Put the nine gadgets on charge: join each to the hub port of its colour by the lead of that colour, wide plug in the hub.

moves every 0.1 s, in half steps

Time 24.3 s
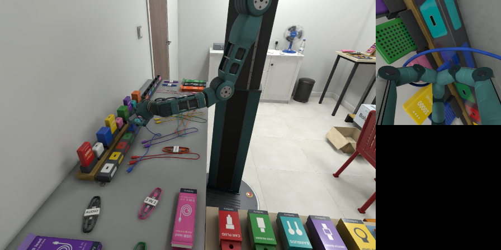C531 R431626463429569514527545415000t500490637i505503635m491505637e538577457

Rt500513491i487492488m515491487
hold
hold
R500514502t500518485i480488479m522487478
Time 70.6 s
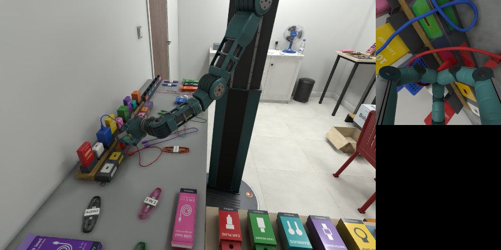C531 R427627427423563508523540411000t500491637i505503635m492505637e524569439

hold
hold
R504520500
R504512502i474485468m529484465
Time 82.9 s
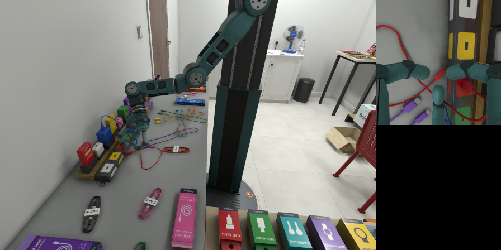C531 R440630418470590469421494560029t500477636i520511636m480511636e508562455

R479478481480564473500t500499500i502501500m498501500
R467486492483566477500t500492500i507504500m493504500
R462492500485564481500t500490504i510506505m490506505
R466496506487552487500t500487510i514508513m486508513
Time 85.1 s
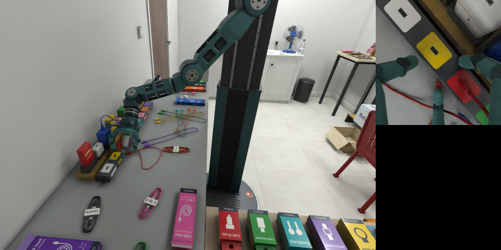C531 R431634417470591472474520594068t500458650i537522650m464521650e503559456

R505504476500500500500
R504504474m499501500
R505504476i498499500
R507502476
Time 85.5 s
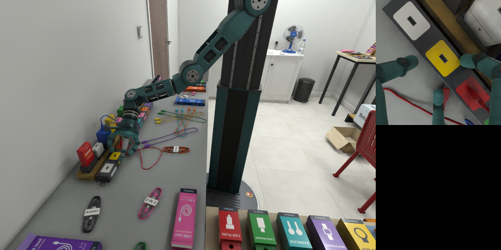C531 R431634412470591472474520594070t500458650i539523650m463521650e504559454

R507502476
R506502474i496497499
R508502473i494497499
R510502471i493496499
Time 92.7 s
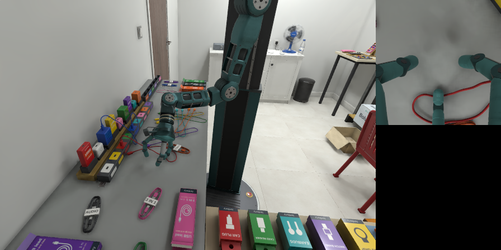C531 R469636408470591472474520594068t500458650i537521650m464521650e544578458

R524502507
R524500507
R516492505
R508480502m496502501
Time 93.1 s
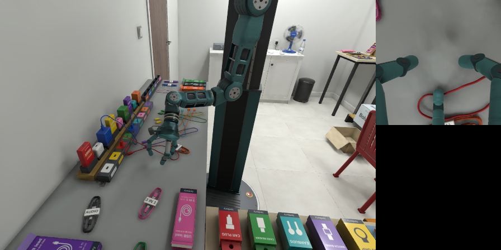C531 R473634409470591472474520594069t500458650i537521650m463521650e548579459

R500462500
R498452498m499501500
R498464498m502499499
R500484500
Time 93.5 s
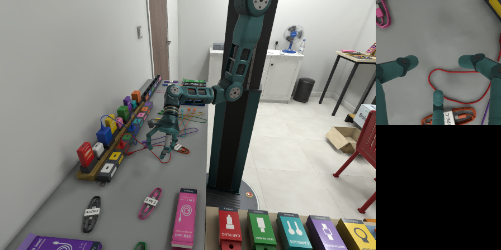C531 R473627409470591472474520594070t500458650i537521650m462522650e549579459

hold
hold
R497484484498496504500m501499499
R496464466494492508500t500503496i498499496m503498496
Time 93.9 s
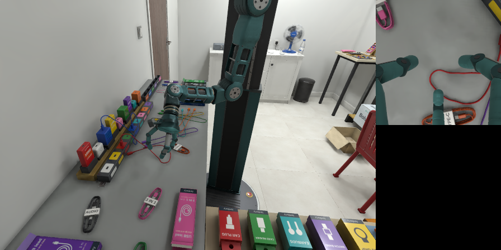C531 R472625407469591471472520594069t500458650i537521650m463521649e549579459

R493440446491486513500t500507492i493496489m508495489
R492428434489482515500t500512487i490494487
R492424428489480517500t500511490i490494490m509495491
R490424426489482519500t500508494i491495495m509495495
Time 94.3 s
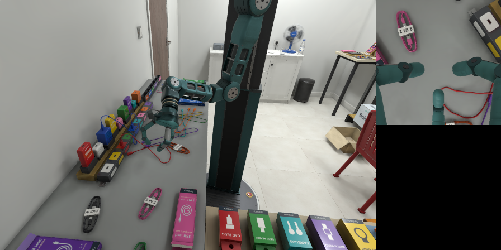C531 R471612395465585462460523589047t500469638i527516638m471517639e545578457

R490426424489484519500i491495498m509495497
R490428424489484519500i491495500m509495499
R490440438491486515500t500502500i496498500m505497500
R493458454493490510500t500505500i496498500m504498500
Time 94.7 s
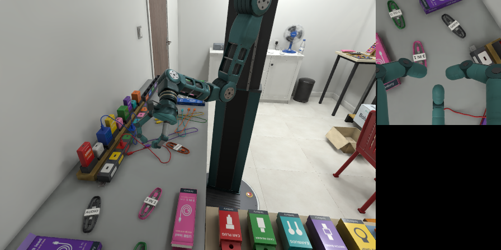C531 R468597379459577451447523582029t500474637i518510637m482511637e539577452

R497478476t500506500m503498500
hold
Rt500504500
Rt500500499i498499499m502499499
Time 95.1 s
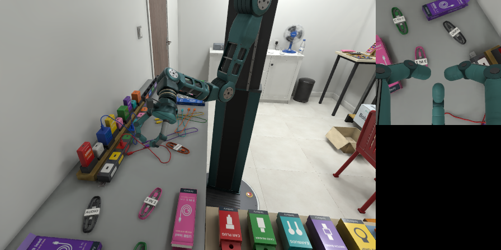C531 R468595377458576450446523581022t500479637i516509636m484509637e537576450

Rt500503498i495497498m505497497
Rt500500499i499500500m501500500
Rt500503499i498499498m503498498 B500500499
R500500500t500500501i502501501m498501501 B500500496
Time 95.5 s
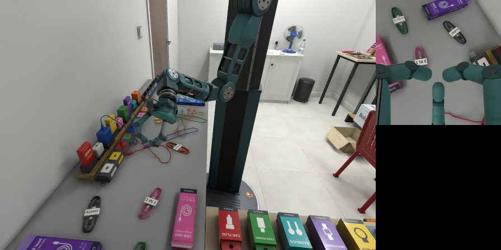C531 R468595377458576450446523581016t500481635i513508635m487508635e538576450

Rt500501501i502501501m498501501 B500500492
B500500487
Rm498501501 B500500482
B500500477
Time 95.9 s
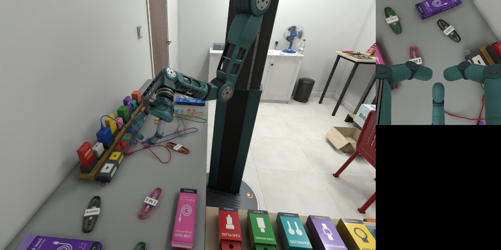C531 R464595381456576452449523583019t500481636i515509636m485509636e537576451

R498500500 B500500473
B500500470
B500500466
R500500502 B500500461
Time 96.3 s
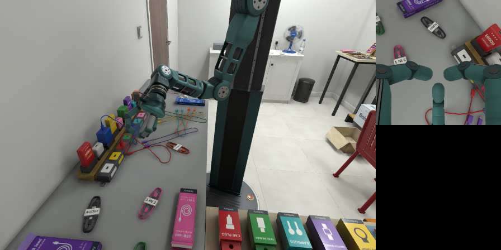C531 R455595391452576456457523587020t500481636i515509636m484509636e534576454

B500500457
B500500453
B500500449
B500500445
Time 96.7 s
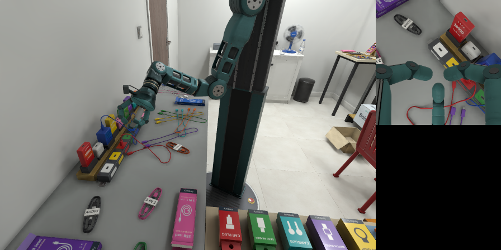C531 R444595407447576463469523592020t500481636i515509636m484509636e531576458

B500500442
B500500439
B500500435
B500500432
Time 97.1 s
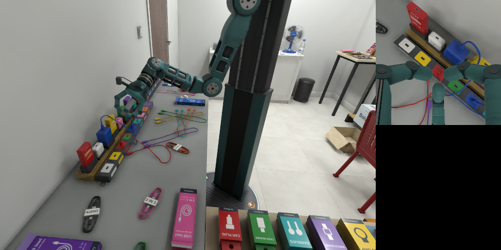C531 R433595429441576473486523596020t500481636i515509636m484509636e527576464

R500500502 B500500429
B500500426
B500500423
B500500421
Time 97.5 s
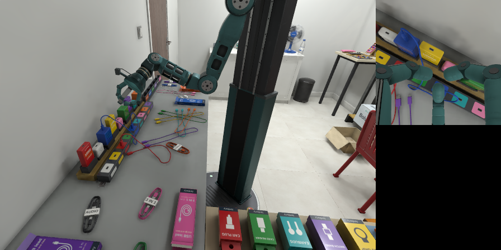C531 R425595459436576486507523597020t500481636i515509636m484509636e524576473

B500500419
B500500417
B500500414
B500500413
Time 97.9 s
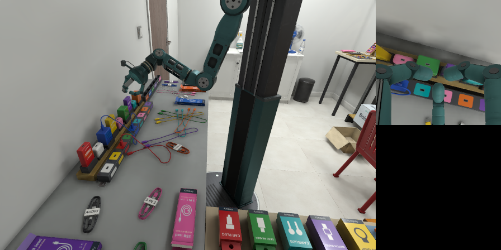C531 R423595493435576502530523593020t500481636i515509636m484509636e524576482

R500498502500502502500 B500500411
B500500410
R500500500 B500500408
B500500408
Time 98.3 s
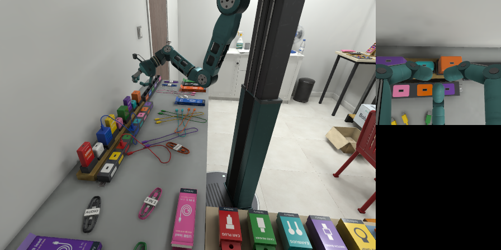C531 R431595529437575519553524582020t500481636i515509636m484509636e526576493

B500500407
B500500407
B500500406
B500500407
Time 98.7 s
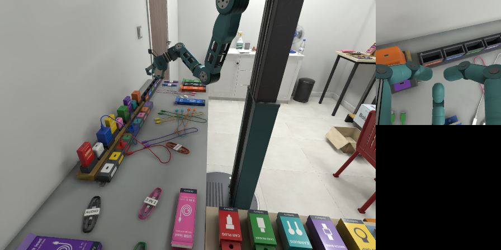C531 R448595562444575535572524565020t500481636i515509636m484509636e530576502

B500500407
B500500407
B500500408
B500500409
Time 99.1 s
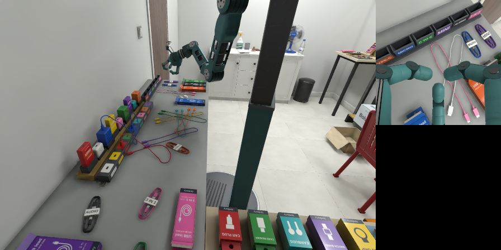C531 R473595590455575548587524544020t500481636i515509636m484509636e537576511

B500500410
B500500412
B500500414
B500500415
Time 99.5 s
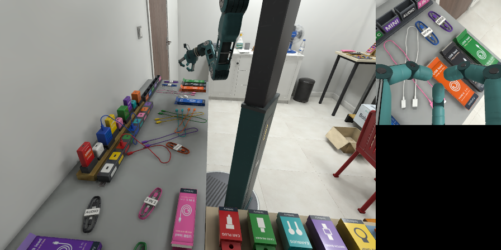C531 R503595609469575558595524521020t500481636i515509636m484509636e545576517

B500500417
B500500419
B500500422
B500500424
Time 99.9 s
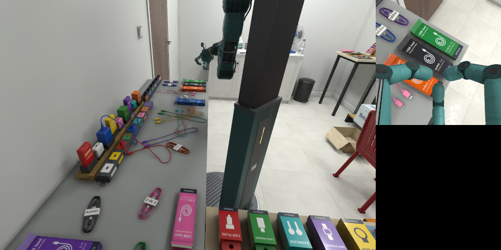C531 R534595620483575563597524499020t500481636i515509636m484509636e554576520

B500500427
B500500430
B500500433
B500500436
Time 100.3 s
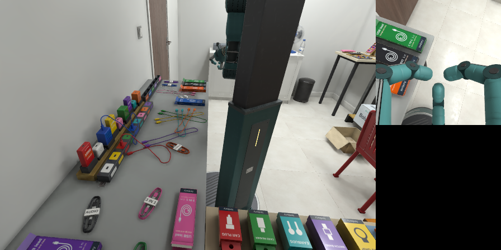C531 R562595623496575566595524479020t500481636i515509636m484509636e562576522

R498500500 B500500440
B500500443
B500500447
B500500451
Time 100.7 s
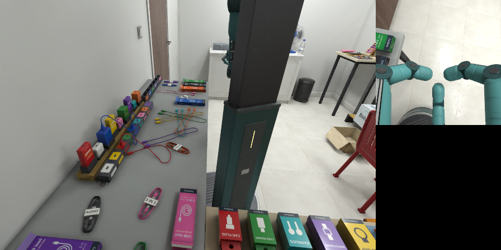C531 R585595622506575565590524464020t500481636i515509636m484509636e569576522

R500500500500498500500 B500500455
B500500458
B500500462
R498500500 B500500467
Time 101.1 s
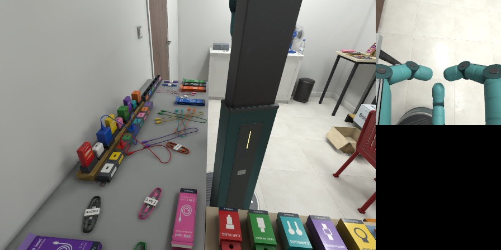C531 R601595619513575564586524455020t500481636i515509636m484509636e574576521

B500500472
B500500476
B500500480
B500500484
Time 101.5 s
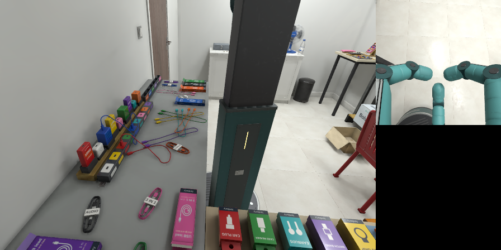C531 R610595616517575563583524449020t500481636i515509636m484509636e576576520

R498500500 B500500489
B500500493
B498500499
B491500507
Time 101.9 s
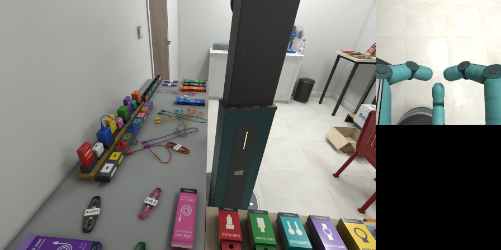C531 R612595615518575563582524448020t500481636i515509636m484509636e577576520

B478500519
B464499531
R499494490 B452498541
B443497549
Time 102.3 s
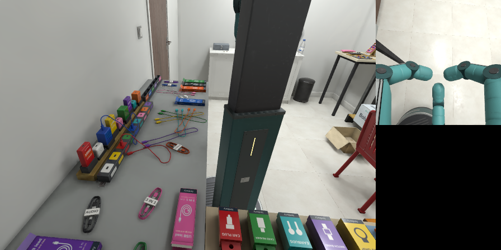C531 R601595604512576564587523456020t500481636i515509636m484509636e576576508

B436497552
R500498498 B434497554
B435497553
B439497551
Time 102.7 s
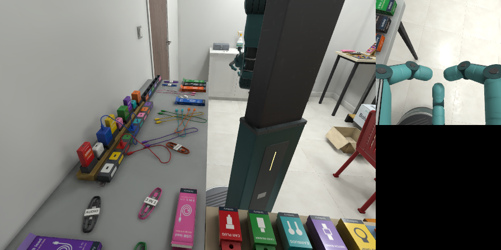C531 R587595581502575566592524470020t500481636i515509636m484509636e577576483

B447498544
B457498535
B470499525
B484499513
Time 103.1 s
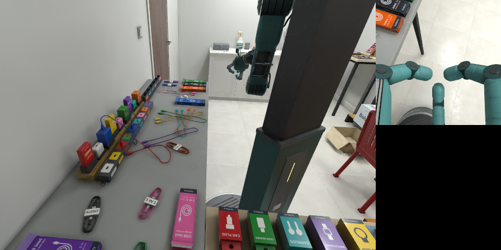C531 R580594566496575566595524479020t500481636i515509636m484509636e579576466

R500506508 B496500506
B501500511
B501500523
B500500537
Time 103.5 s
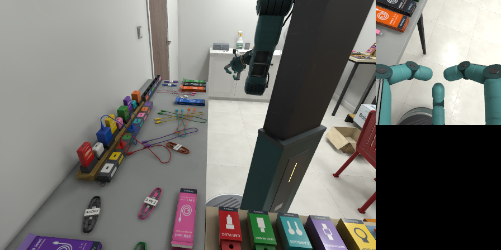C531 R575595567493576565596524482020t500481636i515509636m484509636e579576465

R498496496 B500500548
B500500557
B500500565
R498502502 B499500572
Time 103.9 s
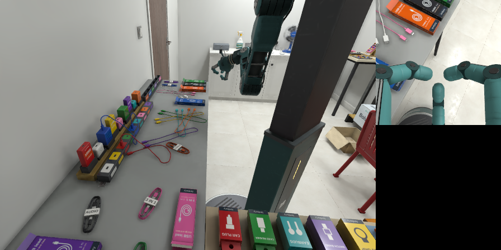C531 R551595563483575563597524499020t500481636i515509636m484509636e572576465

B500500578
R498500498 B500500582
B500500584
B500500584
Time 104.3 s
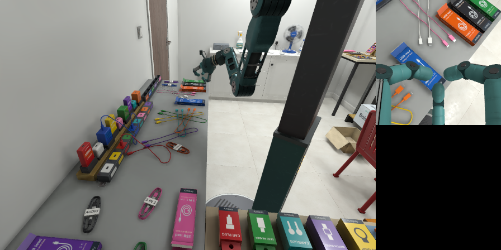C531 R519595552468575557595524521020t500481636i515509636m484509636e563576461

B500500581
B500500577
B500500572
B500500566
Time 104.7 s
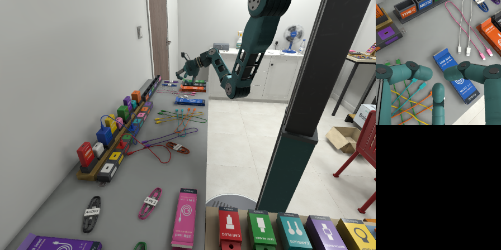C531 R493595536457575549588524541020t500481636i515509636m484509636e556576456

B500500557
R502500500 B500500547
R502500502 B500500535
B500500524
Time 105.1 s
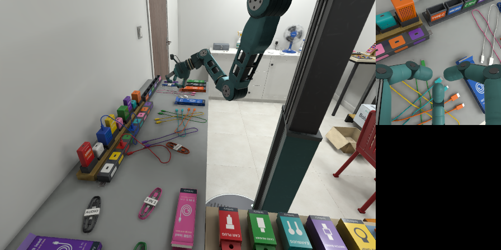C531 R480595524451575544582523552020t500481636i515509636m484509636e552576452

B500500512
R502500502
hold
hold
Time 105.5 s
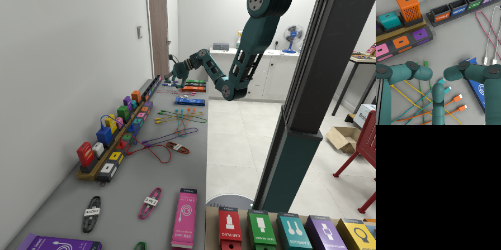C531 R479595523450575543581524553020t500481636i515509636m484509636e551576452

hold
R487504477494496502500
R471508450486492505500
R455514418478486505500
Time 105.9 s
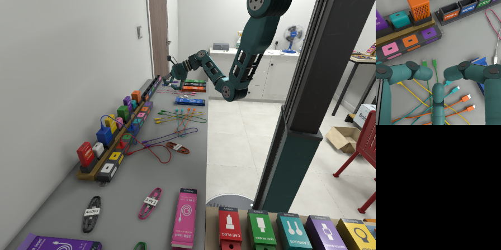C531 R475596516447577536579529554020t500481636i515509636m484509636e551577451

R446516399474482505500
R443516387472480506500
R443516387470480506500
R445516387470480504500
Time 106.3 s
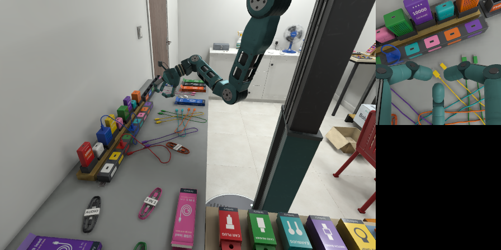C531 R463599493441580513570542557020t500481636i515509636m484509636e550577446

R447518385470478502500
R447516385472480500500
R449518385472480498500
R451520385474480498500
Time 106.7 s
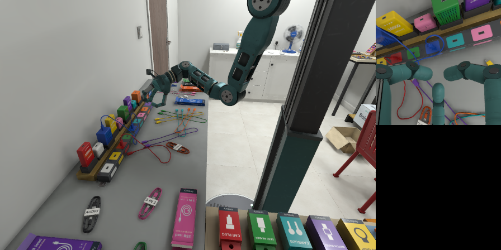C531 R454603471442581492563552558020t500481636i515509636m484509636e548577444

R453522384474482496500
R457526384474482494500
R459532386475484491500
R461544388477486487500
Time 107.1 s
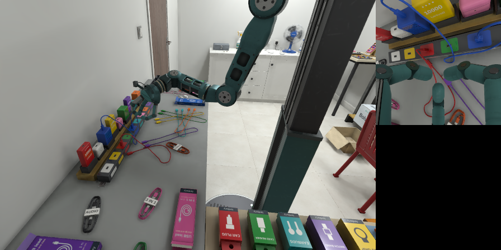C531 R444609444449580468559559555020t500481636i515509636m484509636e543577442

R466558392481490485500
R474578403487492483500
R483592421493494482500
R493586450497498488500
